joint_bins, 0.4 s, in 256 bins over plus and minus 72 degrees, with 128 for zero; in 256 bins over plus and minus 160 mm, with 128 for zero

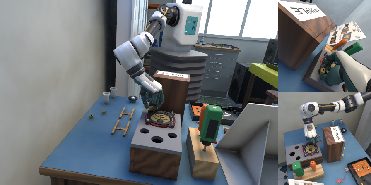R joints 42 43 57 68 -94 -70, 508 -494 139, 0 0 -100, 59 81 0, 12, tips 16 35 123, 24 62 125, 6 61 124, -10 40 64, -21 39 57. Torso joints 391. Base. Camera 1092 -833 456, -84 41 -36, 41 91 7

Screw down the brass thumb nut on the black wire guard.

96 137 169 114 162 204 0 131 145 118 126 117 123 128 119 123 128 128 124 128 129 125 128 128 128 128
